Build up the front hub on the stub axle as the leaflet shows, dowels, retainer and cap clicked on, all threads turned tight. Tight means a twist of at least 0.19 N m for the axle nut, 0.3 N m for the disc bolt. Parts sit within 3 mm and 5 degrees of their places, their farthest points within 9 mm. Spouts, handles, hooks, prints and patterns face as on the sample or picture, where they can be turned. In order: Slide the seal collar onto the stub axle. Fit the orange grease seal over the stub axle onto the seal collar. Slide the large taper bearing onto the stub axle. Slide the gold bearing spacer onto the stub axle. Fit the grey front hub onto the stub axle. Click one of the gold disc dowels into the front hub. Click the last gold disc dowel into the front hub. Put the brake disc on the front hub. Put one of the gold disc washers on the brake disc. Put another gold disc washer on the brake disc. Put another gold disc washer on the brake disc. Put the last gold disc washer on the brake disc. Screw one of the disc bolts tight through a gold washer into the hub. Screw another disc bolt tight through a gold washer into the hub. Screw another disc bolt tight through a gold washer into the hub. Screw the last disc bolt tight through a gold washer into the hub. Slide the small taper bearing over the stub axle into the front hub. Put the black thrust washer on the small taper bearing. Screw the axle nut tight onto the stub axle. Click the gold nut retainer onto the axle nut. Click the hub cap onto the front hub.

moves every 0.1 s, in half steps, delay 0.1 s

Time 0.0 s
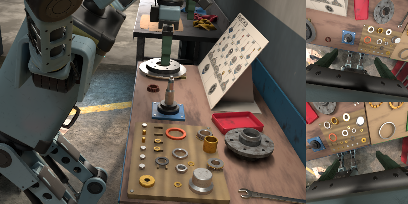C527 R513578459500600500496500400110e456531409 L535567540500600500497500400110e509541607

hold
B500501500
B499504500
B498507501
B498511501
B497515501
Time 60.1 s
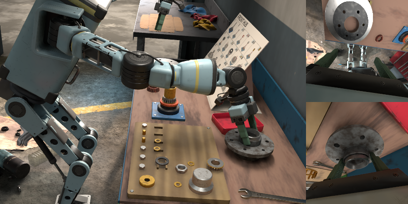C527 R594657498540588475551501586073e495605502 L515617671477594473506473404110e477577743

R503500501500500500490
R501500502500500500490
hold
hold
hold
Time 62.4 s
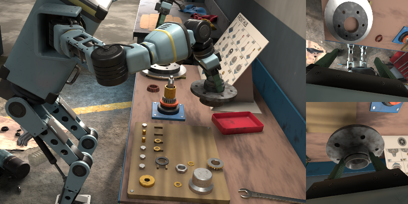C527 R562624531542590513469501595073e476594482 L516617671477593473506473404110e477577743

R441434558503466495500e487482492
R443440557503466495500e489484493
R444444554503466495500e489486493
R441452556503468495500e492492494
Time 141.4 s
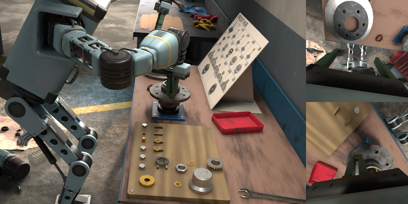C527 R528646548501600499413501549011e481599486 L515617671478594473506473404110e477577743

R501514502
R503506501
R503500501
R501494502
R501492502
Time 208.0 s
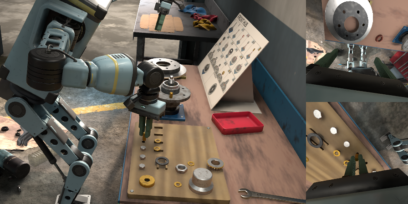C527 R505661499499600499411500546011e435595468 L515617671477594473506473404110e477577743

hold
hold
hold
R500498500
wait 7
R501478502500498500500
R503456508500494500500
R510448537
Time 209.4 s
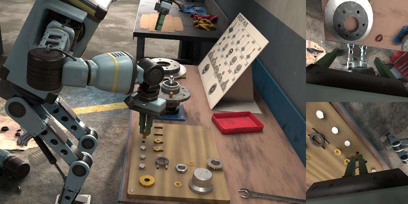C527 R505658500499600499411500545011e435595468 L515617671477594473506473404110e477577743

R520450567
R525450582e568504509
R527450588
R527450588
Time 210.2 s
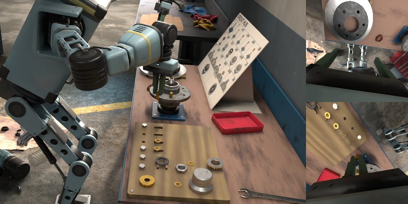C527 R515636533500600498410500544011e462596475 L515617671477594473506473404110e477577743

R526450590e582480551
R528454590502498499500e578476558
R528460590e571462563
R527478594e566466565
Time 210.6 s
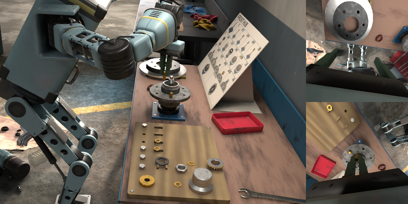C527 R521625553500600498410500543011e481591486 L515617671477594473506473404110e477577743

R527500594e563484570
R524532585e552506561
R521554569
R514552548
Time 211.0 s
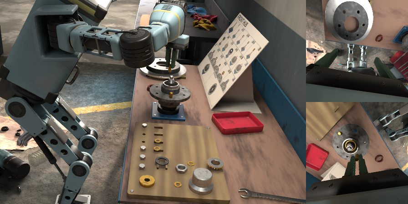C527 R526628572500600498410500543011e495587501 L515617671477594473506473404110e477577743

R509538533
R504520518
hold
hold
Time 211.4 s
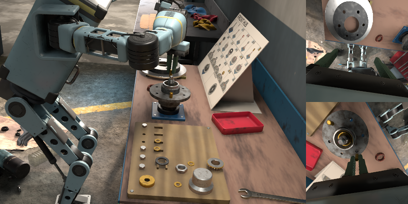C527 R528635578500600499410501543011e499591507 L515617671477594473506473404110e477577743

hold
hold
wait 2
R500514500
R500528500
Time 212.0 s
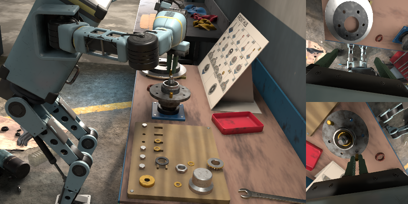C527 R528635578500600499410501543011e499591507 L515617671477594473506473404110e477577743

R500530500
R499522498
R499518498
R498514501
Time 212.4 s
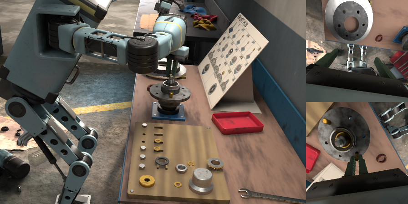C527 R528640578500600499410501543011e499594506 L515617671477594473506473404110e477577743

R501512502
R500510500
R500508500
R500508500
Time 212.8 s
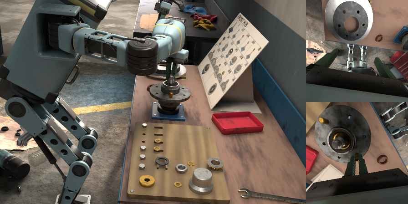C527 R528643578500600499410500543011e499595506 L515617671477594473506473404110e477577743

hold
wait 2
R500512500
R500516500
R500520500
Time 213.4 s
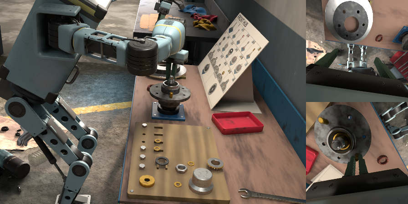C527 R528644578500600499410501543011e499595506 L515617671478594473506473404110e477577743

R500524500
R501526502
R500528500
R500528500
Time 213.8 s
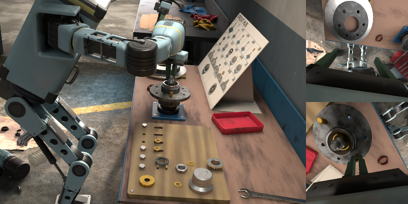C527 R528645578501600499410501543011e499596506 L515617671478594473506473404110e477577743

hold
hold
hold
R500518500
R500512500
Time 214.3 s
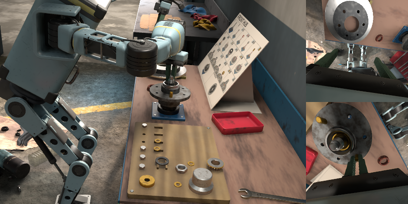C527 R528645578501600499410501543011e499596506 L515617671478594473506473404110e477577743

R500506500
R500500500500500500510
R501500502500500500507
R500498500
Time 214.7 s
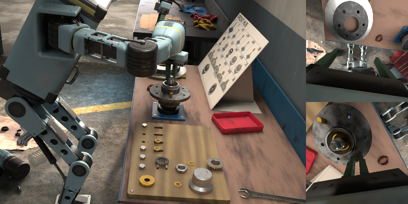C527 R528645578500600499410501543020e499596506 L515617671477594473506473404110e477577743

R500488500
R499476498
R500474500
R500478500500502500482
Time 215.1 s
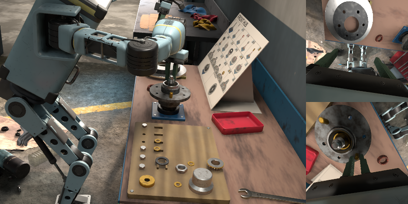C527 R528642578500600499410501543018e499595506 L515617671478594473506473404110e477577743

R500488500500510500500
R500496500500518500500
R500500500500526500500
R500500500500532500500e500494500
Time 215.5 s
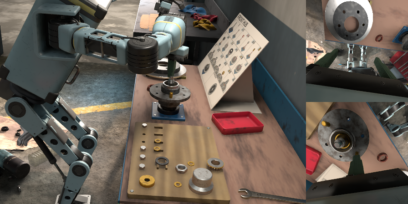C527 R528639578501600499413501549000e499594506 L515617671477594473506473404110e477577743

R500500500500534500500
R500500500500536500500
R500502500500538500500
R500502500500538500500
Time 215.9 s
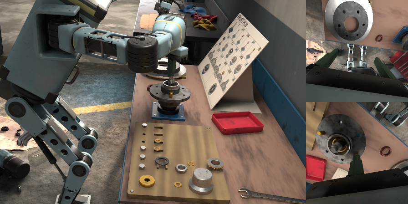C527 R528639578500600499428501570000e499593506 L515617671477594473506473404110e477577743

R500502500500536500500
R500500500500536500500
R500500500500536500500
R500500500500536500500
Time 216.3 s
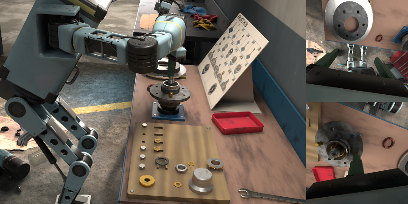C527 R528640578500600499451501587000e499593506 L515617671477594473506473404110e477577743

R500502500500536500500
R500502500500536500500
R500500500500536500500e500494500
R500500500500534500500
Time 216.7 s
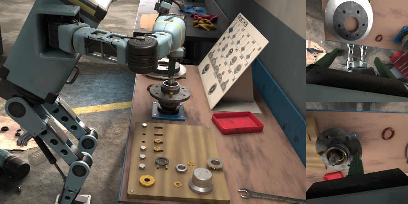C527 R528640578500600499477501597000e499593506 L515617671477594473506473404110e477577743

R500500500500526500500
R500500500500518500500
hold
R500502500500502500500
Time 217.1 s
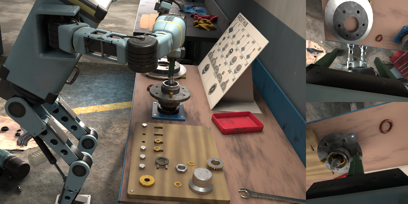C527 R528640578500600499498501600000e499593506 L515617671477594473506473404110e477578743

R500508500
R500516500
R500518500
R500518500
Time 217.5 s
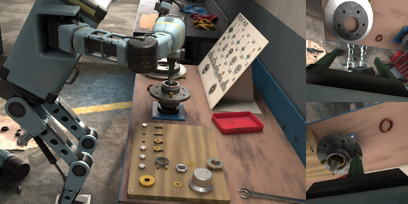C527 R528641578500600499499501600000e499594506 L515617671477594473506473404110e477578743

R500520500
R499526498
R499532498
R499536498
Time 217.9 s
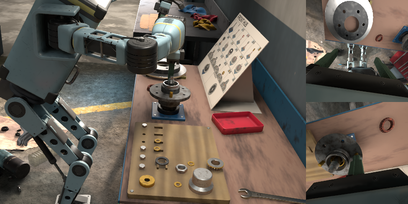C527 R528642578501600499499501600000e499594506 L515617671478594473506473404110e477577743

R499536498
hold
hold
R499524498
R499514498
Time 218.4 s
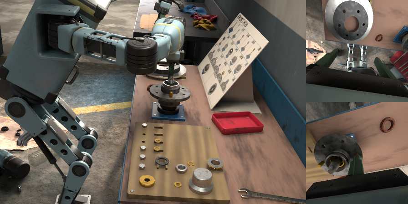C527 R528643578501600499499501600000e499595506 L515617671478594473506473404110e477578743

R499506498
R500498500501500502518
R500498500
hold
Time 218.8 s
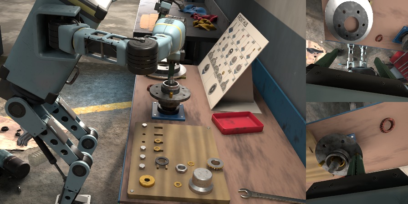C527 R528642578500600499499501600009e499594506 L515617671477594473506473404110e477578743

hold
hold
R500506500
R500514500
R500518500
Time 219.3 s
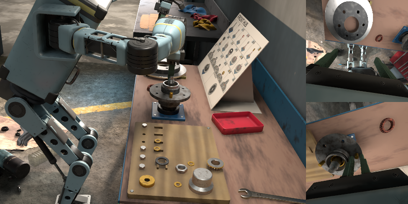C527 R528643578500600499499501600018e499595506 L515617671478594473506473404110e477577743

R500516500
R500510500
hold
hold
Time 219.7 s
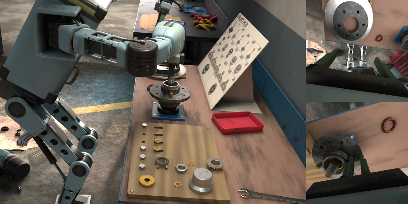C527 R528646578500600499498501600018e499596506 L515617671477594473506473404110e477578743

R500500500500500500482
hold
hold
hold
hold
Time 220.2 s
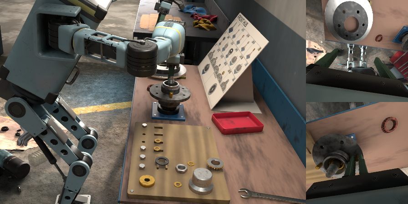C527 R528646578500600499499501600011e499596506 L515617671477594473506473404110e477578743

R499496503
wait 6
R499496503500500500510
R499496503500500500507
hold
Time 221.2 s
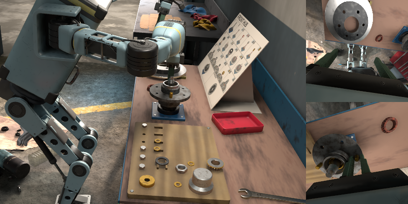C527 R528645578500600499499501600020e499596506 L515617671477594473506473404110e477578743

hold
hold
hold
R502482499501492497500 L502504506499492503490
R502462499501484497500 L502510512499484504500
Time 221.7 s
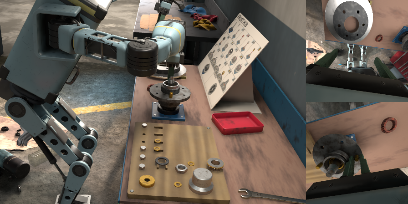C527 R528645578500600499498501600018e499596506 L515617671477593473507473404110e477578743

R501444502501476496500e497464497 L501514516502474506500
R501432504500470494500e497458499 L504518520502468506500
R503436509502466493500 L506520523502466506500
R502452518502464493540 L504522524501466508500
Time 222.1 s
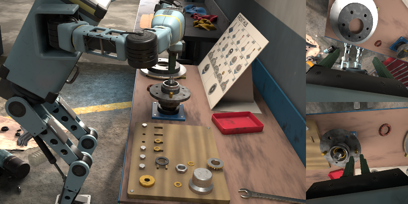C527 R528632578504600500478501598018e498589506 L516620675479593469528475407100e474579745

R503476535502464493540 L506518523501464508500
R502500550504466494540 L506518523503464508500
R503512554507466496540 L506520523503464508500
R503514554507466496540 L506520523502464506500
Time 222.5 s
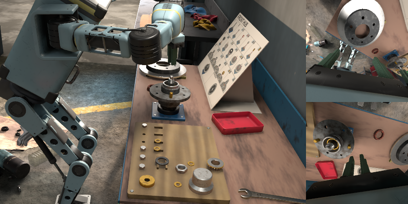C527 R528628587508600505453500588023e501587510 L517624680483592465553478418100e469582749

R501516554509466495540 L506520523502466506500
R501516554509466495540 L504520524501466508500
R501516552507466496540 L504520524501464508500
R501516554507466496527 L506518525502464506500
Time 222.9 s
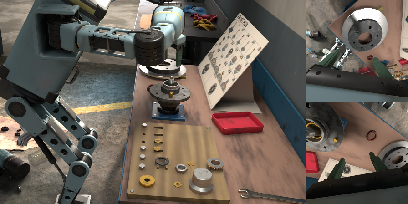C527 R529632599509599513431497573081e504590516 L518629685488591461574483435100e464584752

R501514554509466495500 L506518523502466506500
R501514552509466495500 L506520523503466508500
R501514552507466496500 L506520523501464508500
R499516555507464496500e509508520 L506520525502464506500e478502509
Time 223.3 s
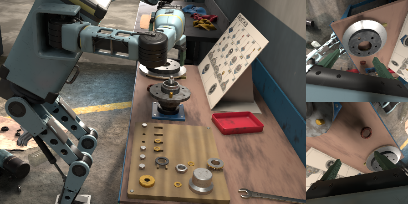C527 R529635611508598521415496552101e507594523 L520633690493592460590488457100e460587754

R499516555509466497500e510512530 L506520525502464506500
R501514552507466496500 L504518524501466508500
R501512552507466496500 L506518525501466508500
R499516553507466496500 L506520525503464508500
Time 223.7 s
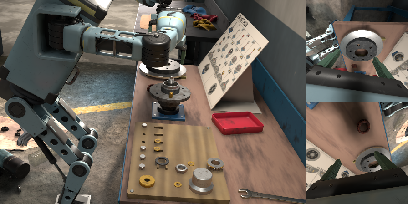C527 R529638623504596527404496527101e510597531 L521637696499592460598494483100e455588756

R499514553509466495500 L504520524502466506500
R499514553509466495500 L504518524502468506500
R500514551507468496500 L504514520502474506500
R499514549507470496500 L504510511501482504500
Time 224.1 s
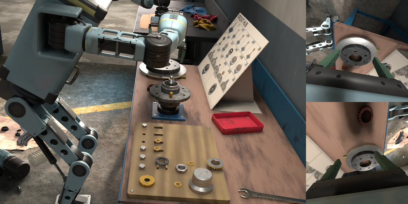C527 R528641634499594533400498501101e511600539 L522641701504592462600499508100e452590757

R500512538506476498500 L502506506
R500506525504482499500 L501502502500498500500
R500502513
R499502504502498499500
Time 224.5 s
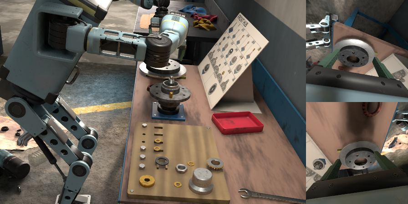C527 R528643642495593536401500484101e512603546 L522643702505592462599500514100e451590757

hold
hold
hold
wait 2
R499522498 L498522501
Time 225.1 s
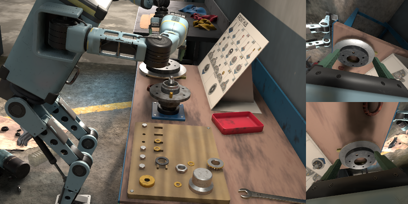C527 R528643642495593537401501484101e512603547 L522643702505592462599500514100e451590757

R500548500 L498548501
R500572500 L500572500
R500582500 L500582500e513510496
R501576497 L498576501
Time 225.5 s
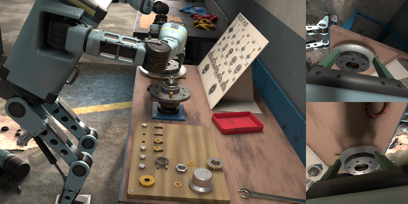C527 R528655642494593537401500484101e511608546 L522654702505592462599500514100e451592757

R500560500 L500560500
R500550500 L500550500
R500540500 L499540498
R499526504 L501526496
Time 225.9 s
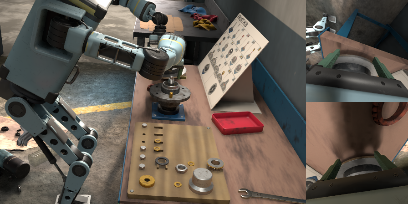C527 R528668642494593537401500484101e509615547 L522667702505592462599500514100e454594757

R499514509 L502512493
R499504511 L501504489
R497500511 L500502487
R498500513 L502500487
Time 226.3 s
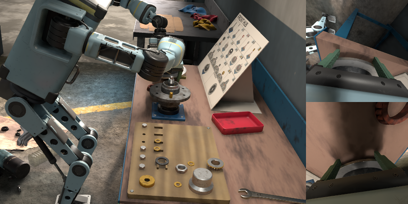C527 R528670644494593537401500484101e509617548 L522670701505592462599500514100e455595756

R497500516 L504500486
R497498516 L503500484
hold
hold
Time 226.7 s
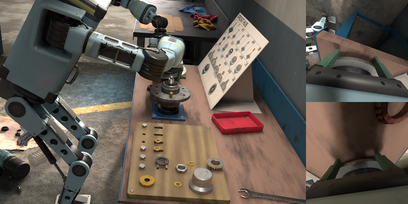C527 R528671644494593535401500484101e509617549 L523670700505593464599500515100e456595756

R497482518 L501484485
R497466516 L501466485
R496448514 L503448484
R495434510 L504438480495504497500
R491422505506504500500 L504426473e506480498
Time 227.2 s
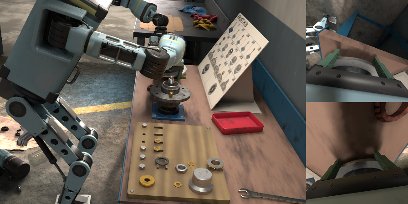C527 R528667644494594534401500484101e509615549 L523666701504593464599501515100e455594756

R492410501506506500500 L507412470495506497500e506474498
R492402494508506499500 L509406463494508496500
R491402486508506499500 L508408455
R491414472508506499500 L505416439495506497500
